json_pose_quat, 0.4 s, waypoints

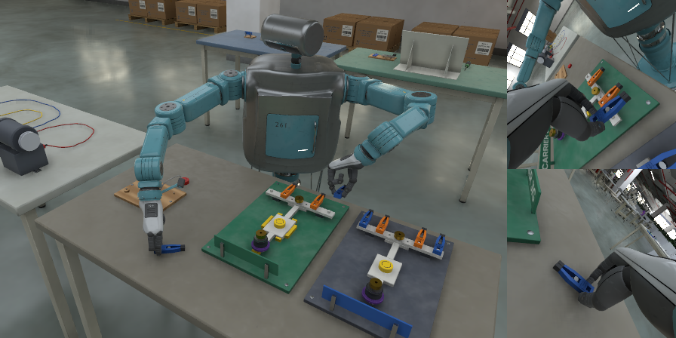R 702 -393 16, 0 0 -100, 99 16 0, 10, tips 15 28 124, 15 63 126, 6 43 74. L 543 121 119, 14 -3 -99, 49 87 5, 8, tips 17 -30 124, 17 -61 125, 6 -45 62. Base. Camera 1489 -114 748, -86 -2 -51, -4 100 2
{"right": {"position": [0.702, -0.393, 0.016], "rotation": [0.001, 0.648, 0.762, 0.001], "gripper": 0.010, "thumb": [0.015, 0.028, 0.124], "index": [0.015, 0.063, 0.126], "middle": [0.006, 0.043, 0.074]}, "left": {"position": [0.543, 0.121, 0.119], "rotation": [0.073, 0.255, 0.964, 0.004], "gripper": 0.008, "thumb": [0.017, -0.030, 0.124], "index": [0.017, -0.061, 0.125], "middle": [0.006, -0.045, 0.062]}, "base": [0.000, 0.000, 0.000]}

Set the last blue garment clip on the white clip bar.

{"right": {"position": [0.702, -0.392, 0.021], "gripper": 0.000, "thumb": [0.017, 0.049, 0.117], "index": [0.019, 0.041, 0.117], "middle": [0.006, 0.043, 0.071]}, "left": {"position": [0.533, 0.106, 0.067], "rotation": [0.002, 0.265, 0.964, -0.005], "gripper": 0.000, "thumb": [0.018, -0.051, 0.117], "index": [0.019, -0.041, 0.117]}}
